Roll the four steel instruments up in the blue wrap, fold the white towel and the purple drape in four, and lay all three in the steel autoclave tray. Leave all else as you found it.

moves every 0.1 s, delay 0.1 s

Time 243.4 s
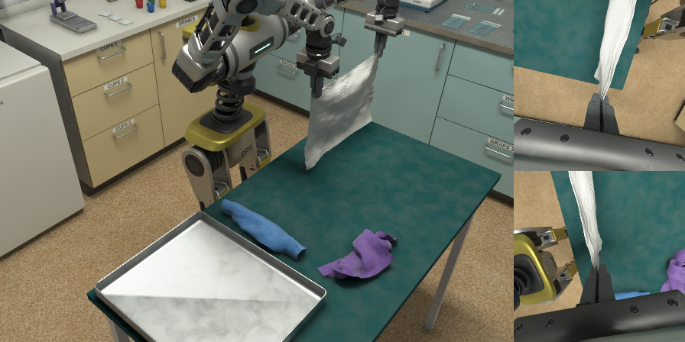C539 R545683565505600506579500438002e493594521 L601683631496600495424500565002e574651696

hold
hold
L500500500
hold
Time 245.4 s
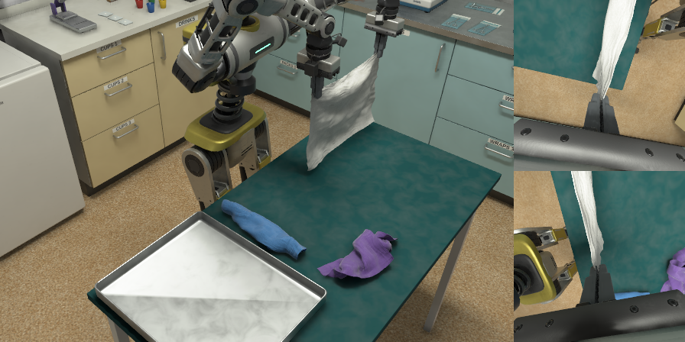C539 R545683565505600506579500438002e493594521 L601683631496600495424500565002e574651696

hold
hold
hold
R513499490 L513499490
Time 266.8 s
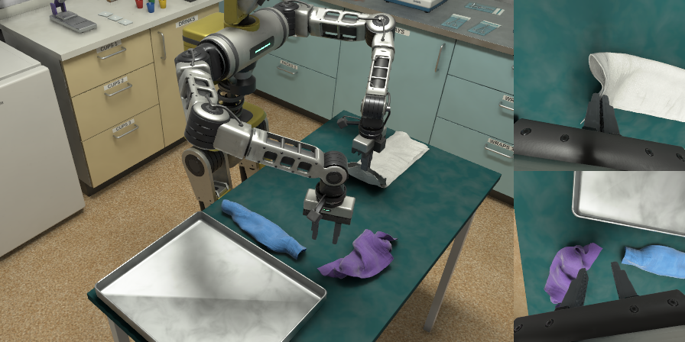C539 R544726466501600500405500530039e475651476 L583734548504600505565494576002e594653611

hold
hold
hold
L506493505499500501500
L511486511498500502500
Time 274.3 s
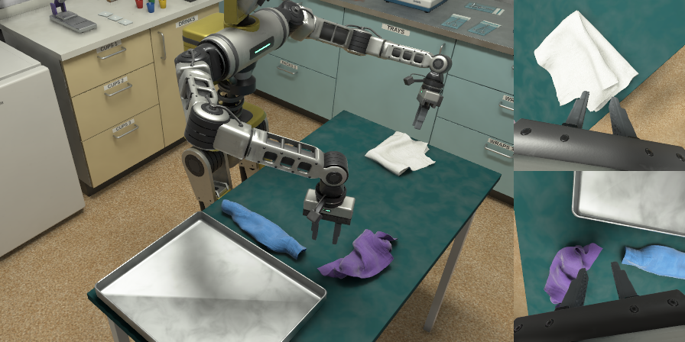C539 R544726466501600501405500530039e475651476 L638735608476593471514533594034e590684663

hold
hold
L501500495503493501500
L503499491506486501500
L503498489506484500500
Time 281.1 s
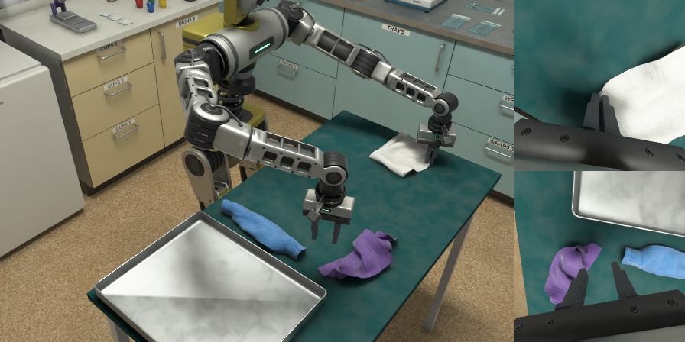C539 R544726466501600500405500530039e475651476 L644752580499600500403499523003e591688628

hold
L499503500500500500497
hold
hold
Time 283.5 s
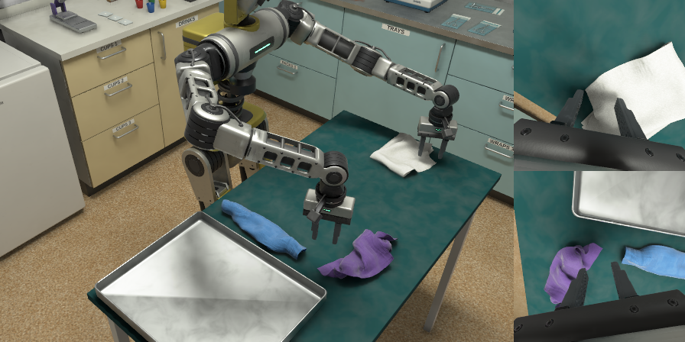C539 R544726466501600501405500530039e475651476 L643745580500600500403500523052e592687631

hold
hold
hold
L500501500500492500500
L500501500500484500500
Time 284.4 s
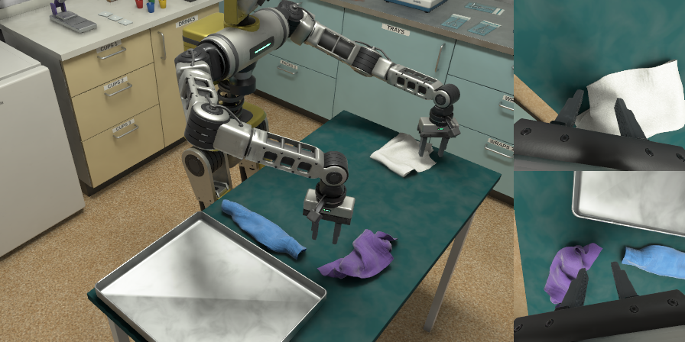C539 R544726466501600501405500530039e475651476 L644745580500600500400500494052e592687630

L501501499500482500500
L501501499500482500500
L500501500500482500500
L500501500500482500500
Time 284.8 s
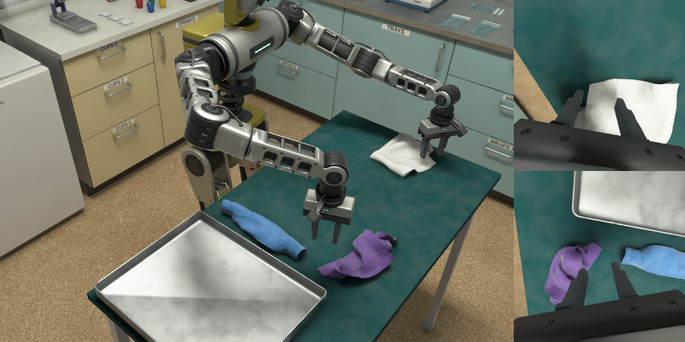C539 R544726466501600501405500530039e475651476 L644745580500600500406500466052e591688629

L501501500500482500500
L501501500500482500500
L501501500500482500500
L501501500500482500500
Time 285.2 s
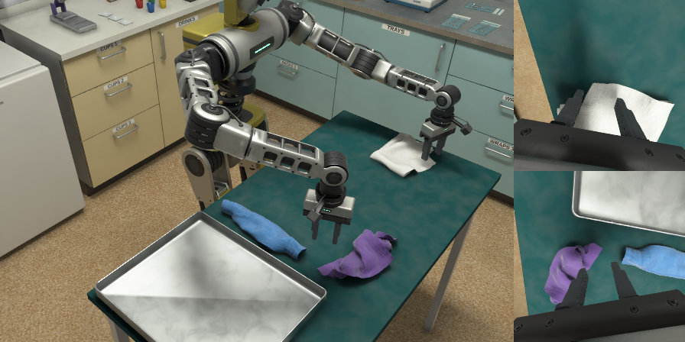C539 R544726466501600501405500530039e475651476 L644746580500600500419500441052e591689628

L501501500500482500500
L501501499500482500500
L500501499500482500500
L500501500500482500500
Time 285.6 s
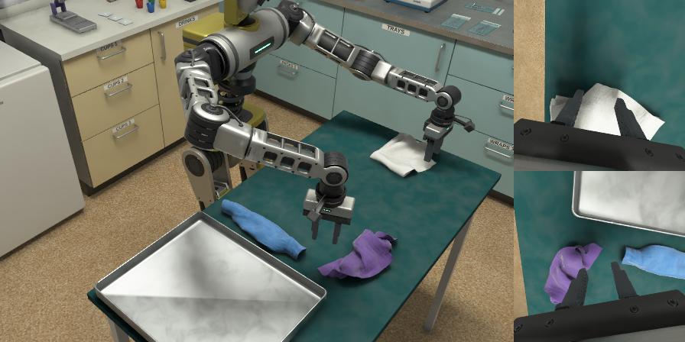C539 R544726466501600501405500530039e475651476 L645746579500600500439500421052e590689627

L501503500500483500500
L501505500500484500500
L500505500500484500500
L500506500500486500500
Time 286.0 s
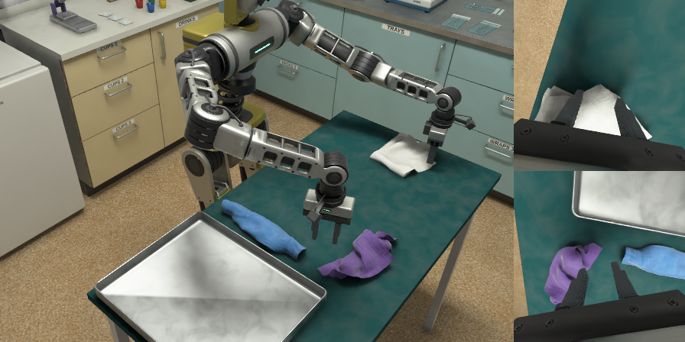C539 R544726466501600501405500530039e475651476 L645748580500600500462500408052e590690626

L500509500500492500500
L500511500500497500500
L500507500
hold
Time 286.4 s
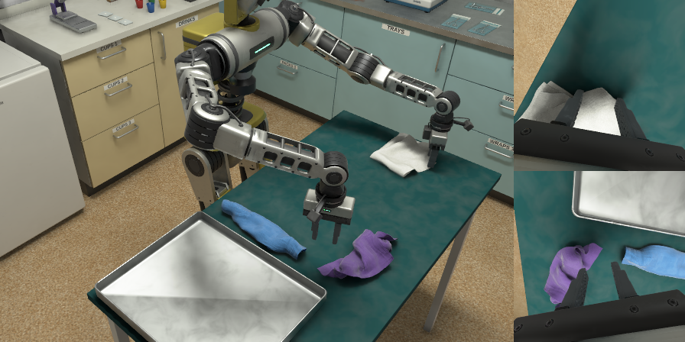C539 R544726466501600501405500530039e475651476 L645752580500600500472500404052e589691625

hold
hold
L500501500
L500503500
L500504500
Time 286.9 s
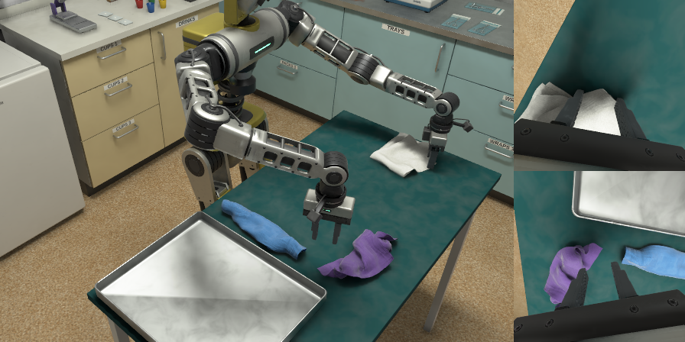C539 R544726466501600501405500530039e475651476 L645752580500600500472500404052e589691625

L500504500
hold
L500505500499500500494
hold
hold
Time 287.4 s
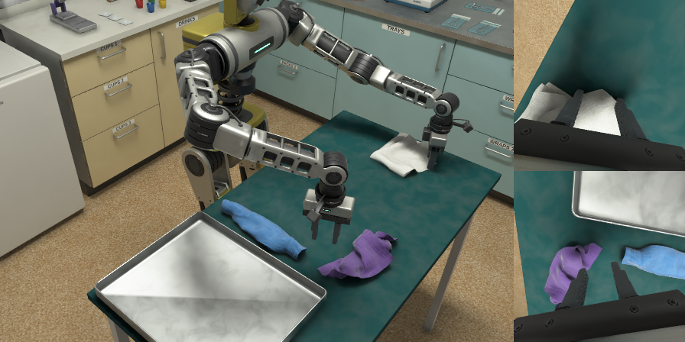C539 R544726466501600500405501530039e475651476 L645752580500600500472500404046e589691624

L499504500
L499504500500500500496
hold
L499505499499500501495
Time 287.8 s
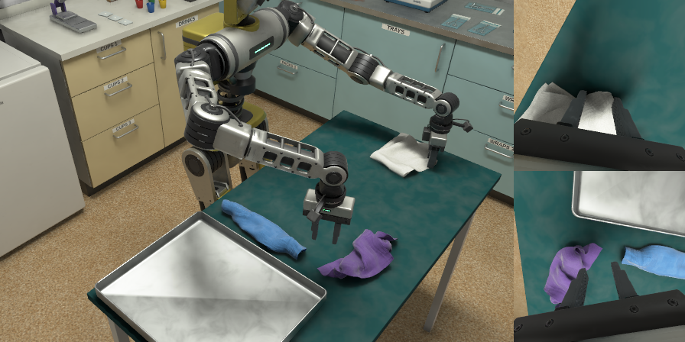C539 R544726466501600501405500530039e475651476 L645752580501600501472501404042e589691625

hold
L499504499499500500495
hold
L499504500499500501495
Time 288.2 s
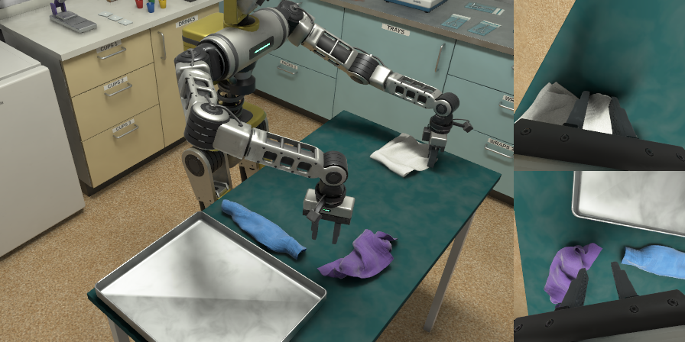C539 R544726466501600500405500530039e475651476 L645752580501600500472500404033e589691625

hold
L499505500500500500495
hold
L499504500499500501495
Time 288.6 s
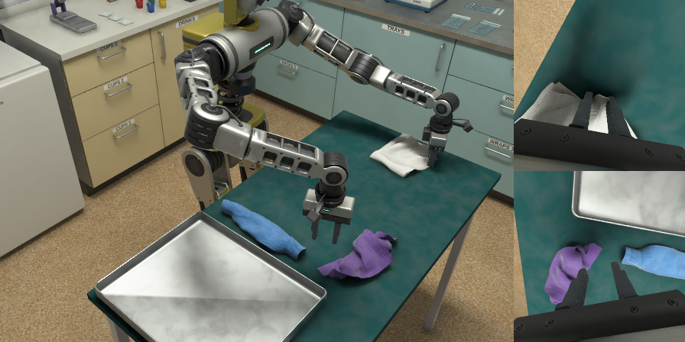C539 R544726466501600500405500530039e475651476 L645752580501600500472501404023e589691625

hold
L499504500499500500495
hold
L499504499500500501496
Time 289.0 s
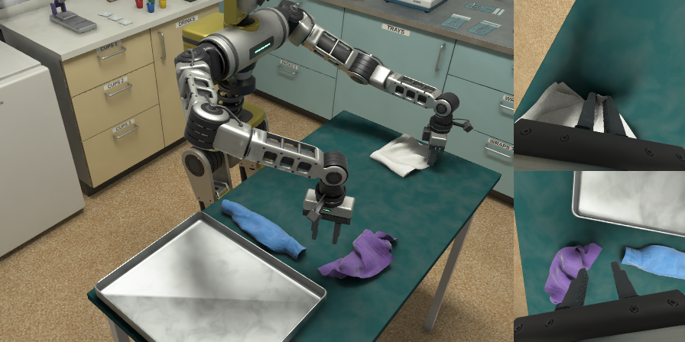C539 R544726466501600500405500530039e475651476 L645752580501600500472500404014e589691625

hold
L499504500500500500497
hold
L500505500499500500505
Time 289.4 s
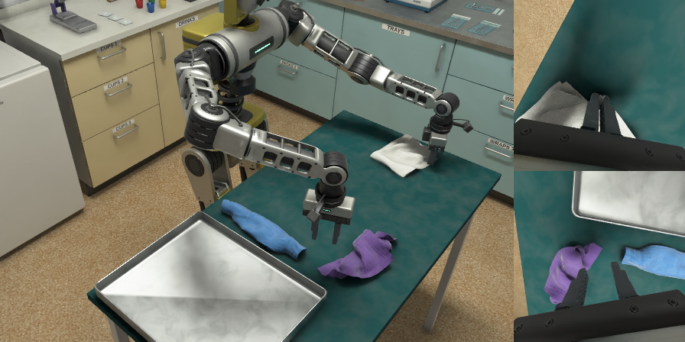C539 R544726466501600501405500530039e475651476 L645752580500600500472500404004e589691625

hold
hold
hold
L499505501500500501497
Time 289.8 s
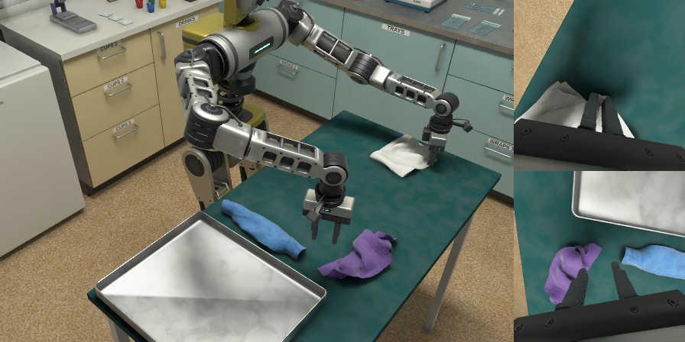C539 R544726466501600500405500530039e475651476 L645752579500600499472499404009e589691625

hold
L499504500500500500504
hold
L500505501500500500497
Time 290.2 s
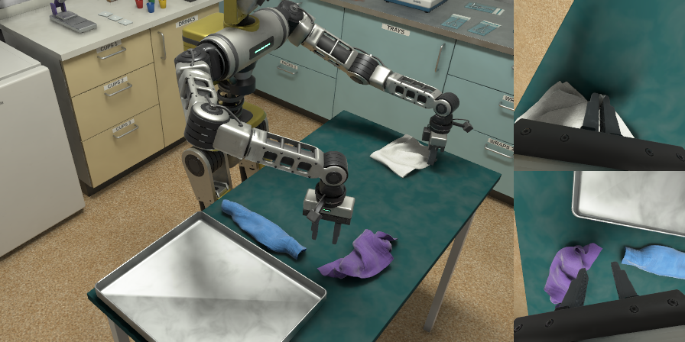C539 R544726466501600501405500530039e475651476 L645752579500600500472500404004e589691625

hold
hold
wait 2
L499504501
L499504501500500500504
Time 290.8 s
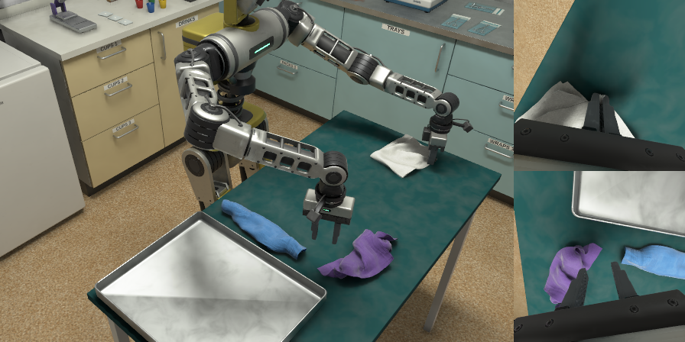C539 R544726466501600501405500530039e475651476 L645752579500600499472500404002e589691625

hold
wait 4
L500499501
L500496502500499501500
L501494503
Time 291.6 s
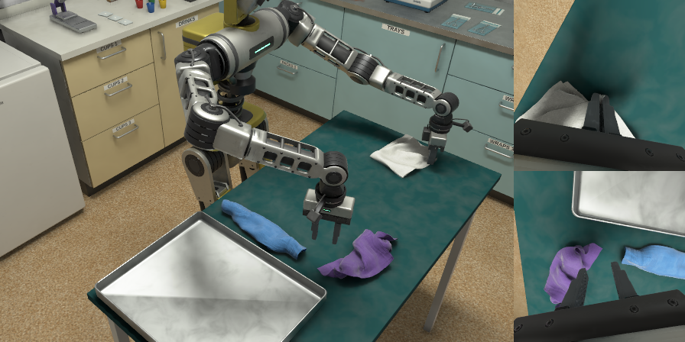C539 R544726466501600501405500530039e475651476 L645752580500600500472500404002e589691625

L501492502501499501500
L501492503501498501500
L502493504500498500500
L503495506500497500500
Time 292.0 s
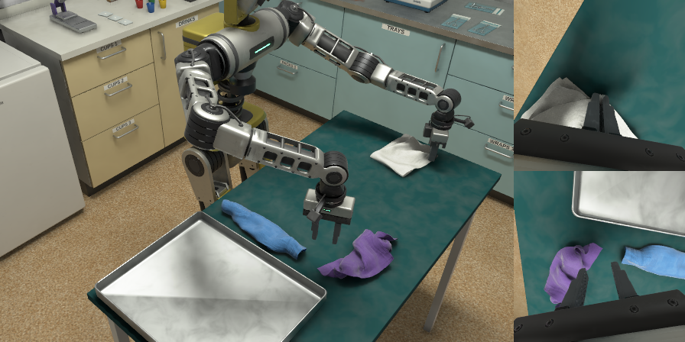C539 R544726466501600501405500530039e475651476 L645748581499600500475500403002e590690626

L503497508500495500500
L504498510500494500500
L505499511500494500500
L504499510500494500500
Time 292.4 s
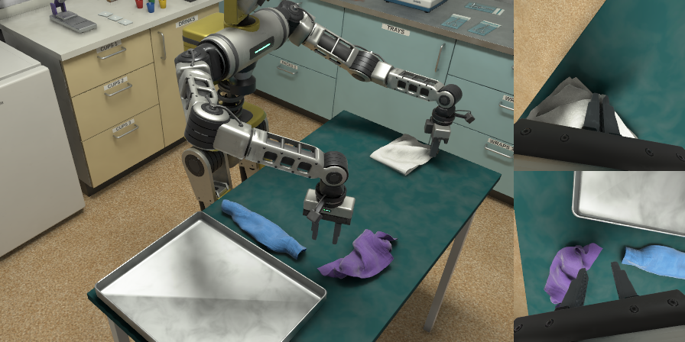C539 R544726466501600501405500530039e475651476 L647747585499600500482500402002e590690629

L503500510500494500500
L503500510500494500500
L503501510500493500500
L502502510500494500500
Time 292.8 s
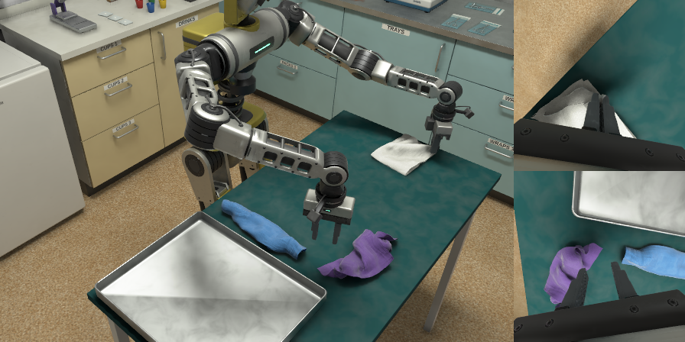C539 R544726466501600501405500530039e475651476 L649747589499600500491500400002e590690632

L501502510501494500500
L501502510501494500500
L501502510500494500500
hold
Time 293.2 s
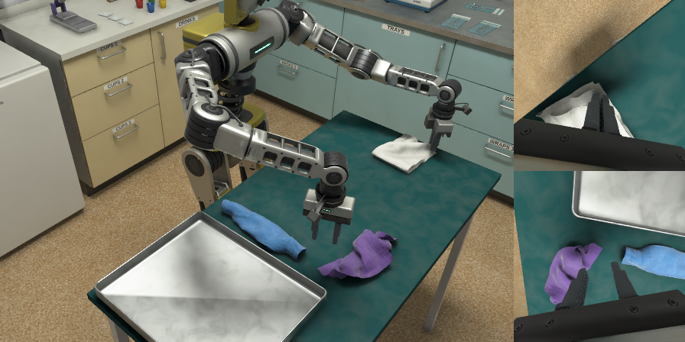C539 R544726466501600501405500530039e475651476 L649748593499600501500501400002e590691634

L500500501
L500500500
hold
L500500500500500500510
L500500500500500500507
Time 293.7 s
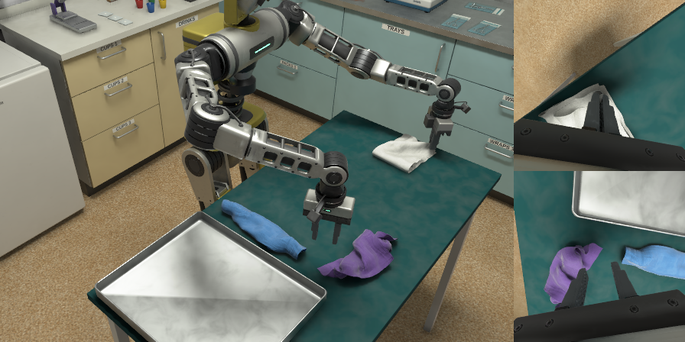C539 R544726466501600501405500530039e475651476 L649748595499600500502500400002e590691635

L500500500500500500514
L500499500
L500499500500500499515
hold
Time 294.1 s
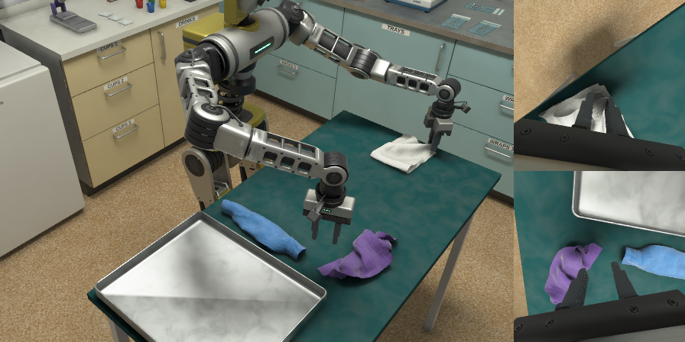C539 R544726466501600501405500530039e475651476 L649748595499600500502500400018e590691635

L500500500500500500509
hold
L499498500500500500503
L499488500500503500500
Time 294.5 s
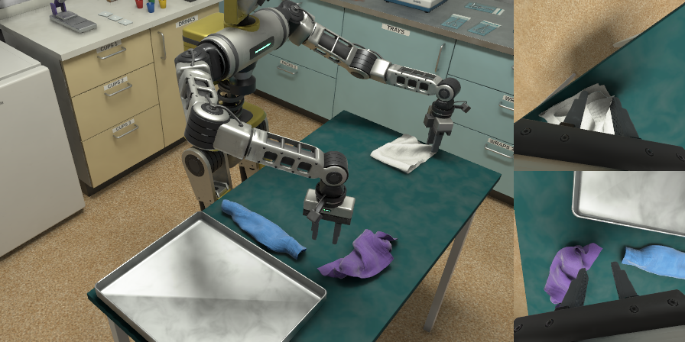C539 R544726466501600501405500530039e475651476 L649747595500600500502500400041e590692636

L498478501500507500503
L498473501500509500500
L498475501500509500500
L499485500
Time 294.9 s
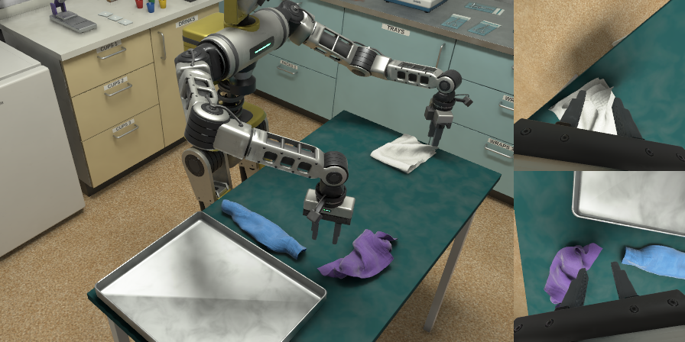C539 R544726466501600501405500530039e475651476 L649738595500600500492500400044e591689638

hold
L500500500
L500500500
R500500500500501500503 L499499500499502500500
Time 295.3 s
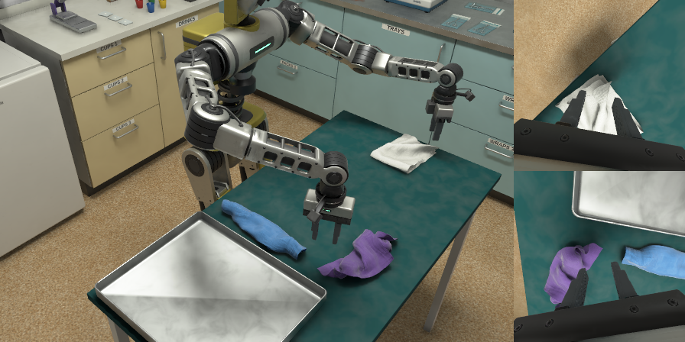C539 R544726466501600501405500530039e475651476 L648735595500600500489500401044e592689639

R501502500500506500500 L496496500497507500500
R501503499500511500500 L492492500495513501500
R501503499500512501500 L490490499494515501500
R501504500500513500500 L489490499493516501500
